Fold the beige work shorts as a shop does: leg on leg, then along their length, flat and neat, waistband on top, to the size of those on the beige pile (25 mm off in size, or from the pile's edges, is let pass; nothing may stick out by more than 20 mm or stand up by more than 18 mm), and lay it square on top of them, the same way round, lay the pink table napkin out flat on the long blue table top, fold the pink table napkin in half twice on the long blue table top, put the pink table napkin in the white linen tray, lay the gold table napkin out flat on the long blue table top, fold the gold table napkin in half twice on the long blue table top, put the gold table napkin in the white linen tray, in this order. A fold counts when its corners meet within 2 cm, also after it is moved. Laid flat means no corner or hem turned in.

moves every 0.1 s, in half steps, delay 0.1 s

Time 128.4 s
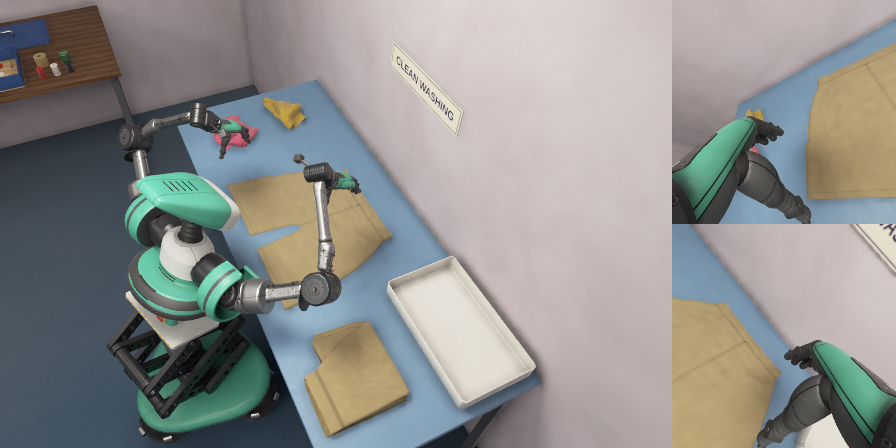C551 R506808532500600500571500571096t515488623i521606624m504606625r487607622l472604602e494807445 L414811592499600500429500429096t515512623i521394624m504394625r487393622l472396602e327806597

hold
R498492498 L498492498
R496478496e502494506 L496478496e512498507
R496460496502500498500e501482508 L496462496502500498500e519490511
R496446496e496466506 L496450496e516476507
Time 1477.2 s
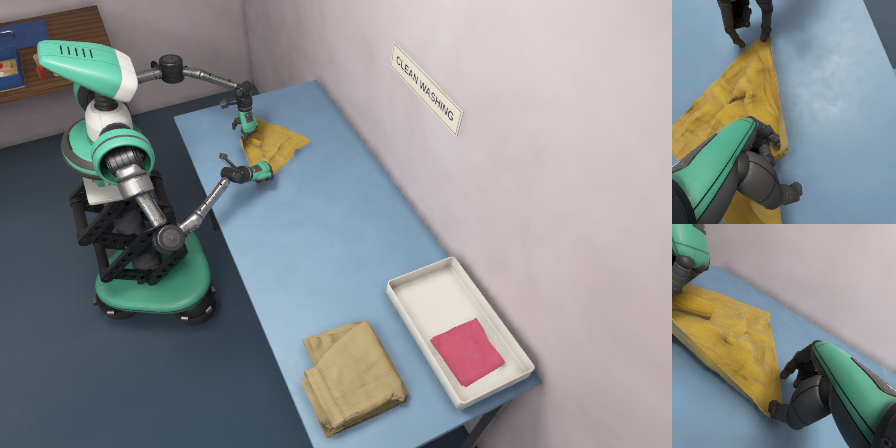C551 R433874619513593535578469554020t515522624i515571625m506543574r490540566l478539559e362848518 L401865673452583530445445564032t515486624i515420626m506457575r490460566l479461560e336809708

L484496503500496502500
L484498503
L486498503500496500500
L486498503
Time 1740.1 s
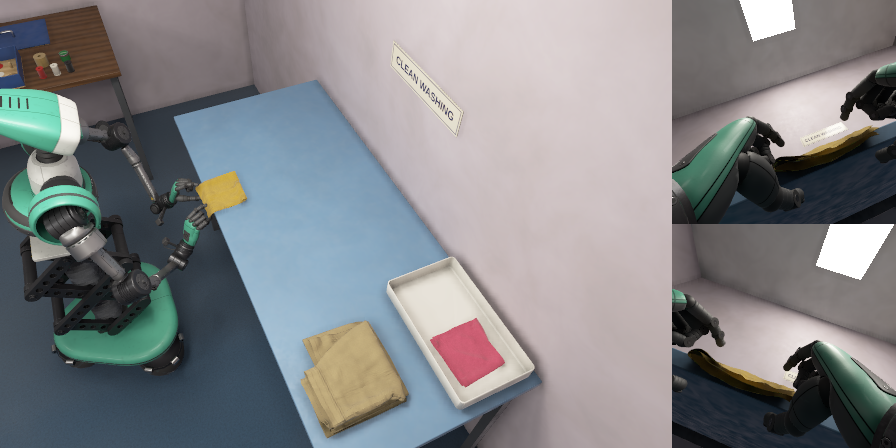C551 R380882577565492575493400496043t515507624i515586625m507544574r490540566l479539560e338860477 L366883606600492501507600504043t515493624i515413626m506456575r490460566l479461560e283847646

R508498503504500494500 L510496503504500494500
R508498505505500492500 L510496503505500492500
R506496504503500492500 L506494504503500492500e499508490
R504494502502502494500 L502494502502500494500
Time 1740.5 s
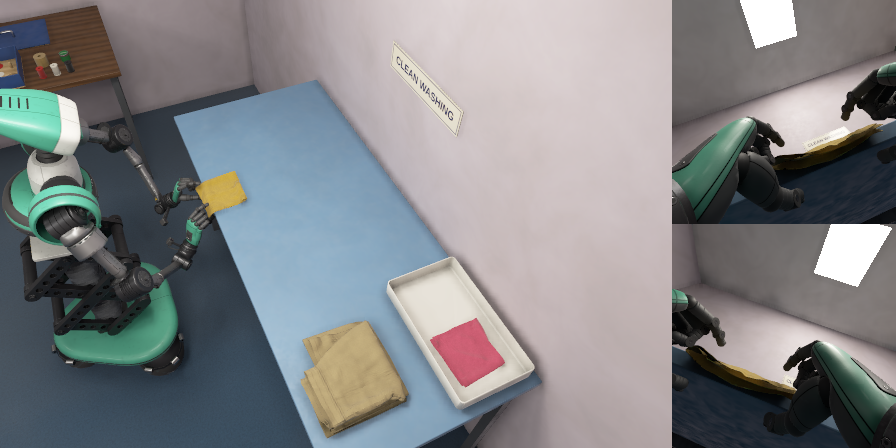C551 R382882578565487575488401494043t515507624i515586625m507544574r490540566l479539560e339860481 L369882607599487501513599506043t515493624i515413626m506456575r490460566l479461560e285848644

R500490500502502496500 L500490500
R500488500 L500488500
R500486500 L500488500
R498488498 L498488498
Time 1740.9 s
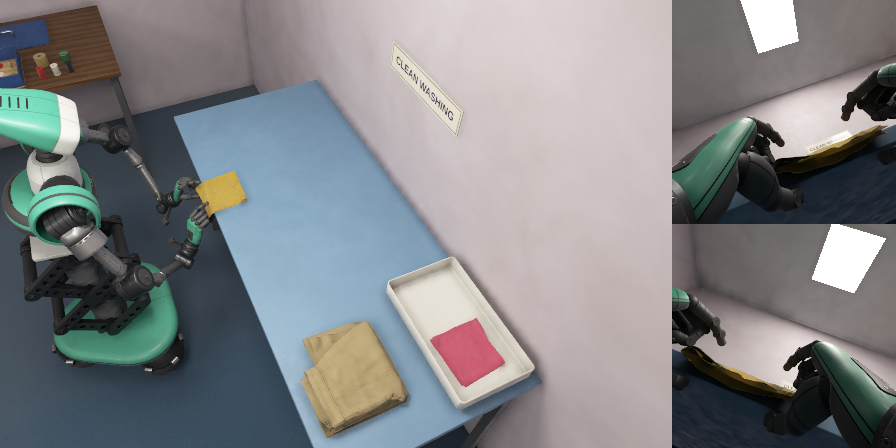C551 R383880578565484574484402492043t515507624i515586625m507544574r490540566l479539560e340860481 L369880607599485501515599507043t515493624i515413626m506456575r490460566l479461560e285848644

R496488498 L496488498
R494490496 L492490499
R494490496 L492490497
R494488496498500502500 L494488496500500502500
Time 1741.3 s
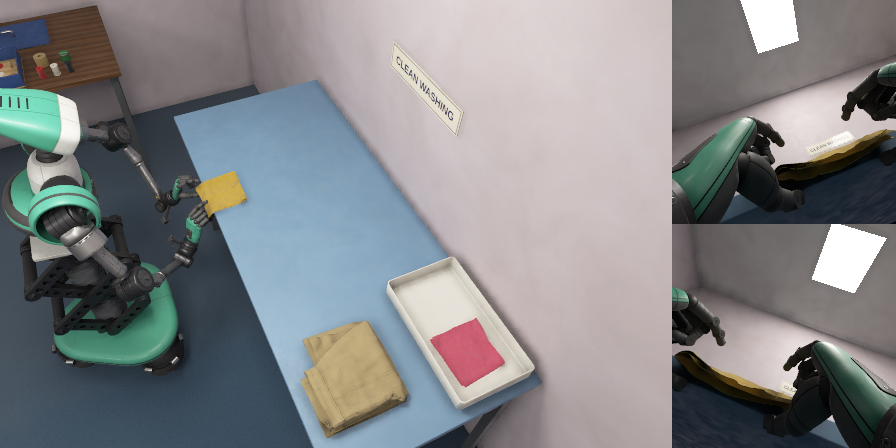C551 R382878578565484574484401493045t515505624i515586625m507544574r490540566l479539560e340859479 L369878607599485501515599507045t515495624i515413626m506456575r490460566l479461560e284847646

R498486498498500506500t500503500 L498486498498500504500t500497500
R500488500498500506500 L500488500498500504500
R500490500498500504500 L502490500498500504500
R500490500t499505501 L502490502t500496500
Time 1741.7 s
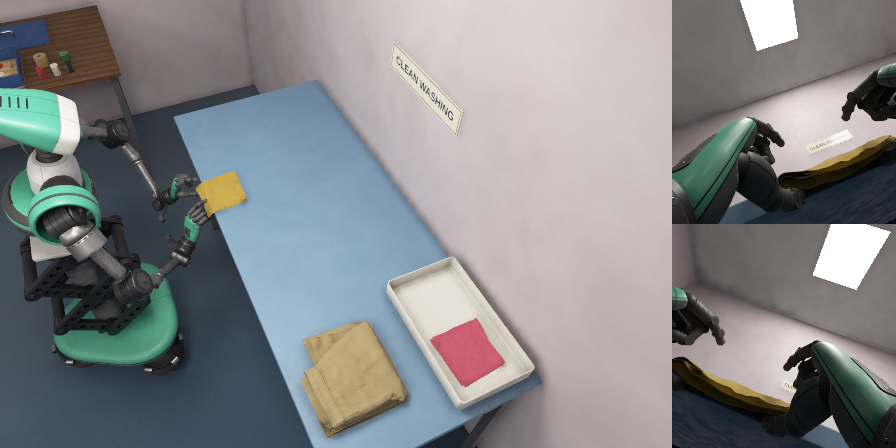C551 R381876577566487574488401494046t516504624i515586625m507544574r490540566l479539560e340858476 L367876607599487501513599506045t515495624i515413626m506456575r490460566l479461560e282845648

R500492500500500502500
R500494500t499508501 L502494500500500500500t500493500
R500496500500500500500t499510500
R500500500t500512500 L500500500t499491501
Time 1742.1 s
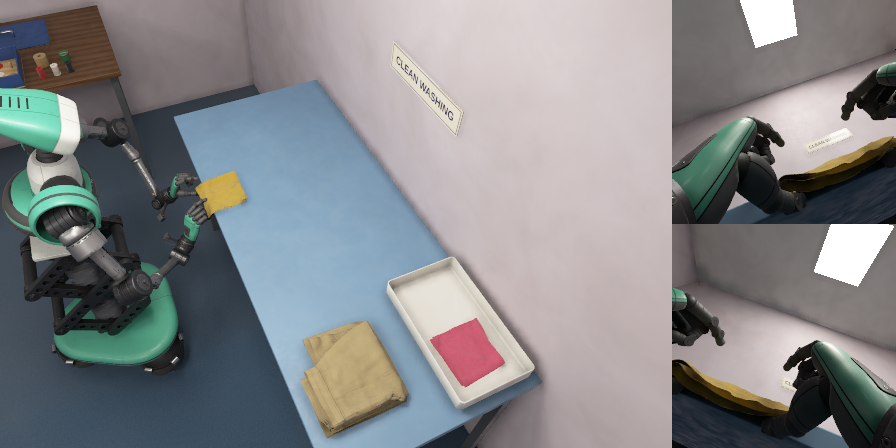C551 R381875577566489575490401495049t515501624i515586625m507544574r490540566l479539560e340858475 L368875607599489501511599506048t516498624i515413626m506456575r490460566l479461560e282844649

Rt500513500 L498500500t499489501
Rt500513500 Lt499489500
Rt500513500 Lt499489500
Rt499514500 Lt499488500
Rt499515500
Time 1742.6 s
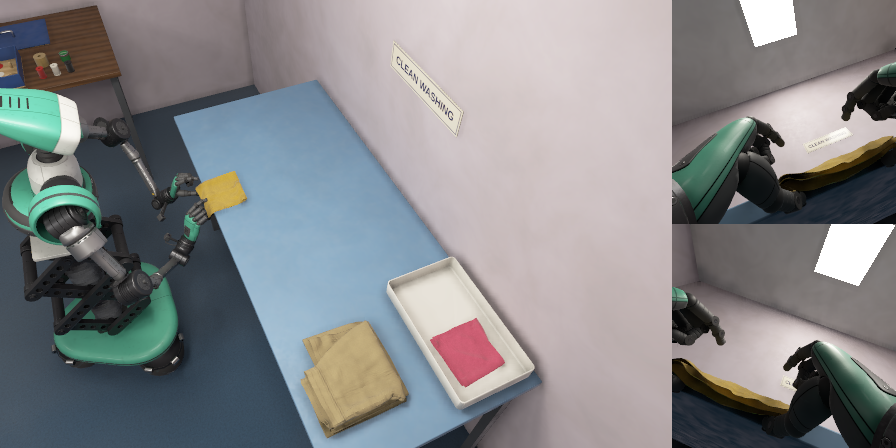C551 R382875577566489575490401495048t515503624i515586625m507544574r490540566l479539560e340858475 L368875607599489501510599505047t516497624i515413626m506456575r490460566l479461560e282845649

Lt499487500
Rt499516499
R498496498t499517499 L498498498t498486499
R496498498t499518499 L498500498t498485499
R494500498 L496502498
R492500499502500496500t499518499 L494502498502500496500t499486499
R492500497t500518499 L492502497
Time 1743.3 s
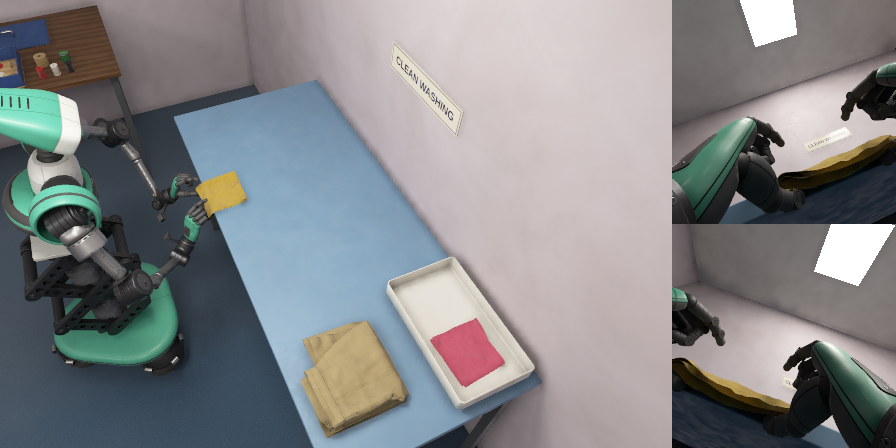C551 R381876577566489575490401495046t515504624i515586625m507544574r490540566l479539560e340858476 L368876607599489501511599505044t515494624i515413626m506456575r490460566l479461560e282845649

R494496498 L494498496
R494494498t501511500 L496494498500500500500t500488500
R496496498498498502500t501492501 L498492500498500502500t501496501
R500496500t500487501 L500494500t501508501
